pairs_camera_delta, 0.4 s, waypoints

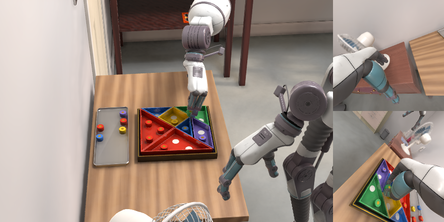R 90 -3 1747, -19 82 55, 7 56 -82, 7, tips 21 38 153, 24 76 155, 9 55 83. L 202 170 1231, 1 79 61, 91 -26 31, 119, tips 21 13 152, 30 -130 154, 6 -130 154. Base. Camera 1132, -1 -79 -61

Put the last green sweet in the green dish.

R: position x=+37 y=-4 z=+17 rotation rx=+0.0 ry=-0.7 rz=-1.6 grip=-7 thumb thumb_x=+0 thumb_y=+5 thumb_z=-1 index index_x=+1 index_y=-5 index_z=-1 middle middle_x=+0 middle_y=+0 middle_z=+0 | L: position x=+0 y=+0 z=+0 rotation rx=-0.1 ry=+0.0 rz=-0.1 thumb thumb_x=+0 thumb_y=+0 thumb_z=+0 | base forward=+0 left=+0 turn_left=+0.0
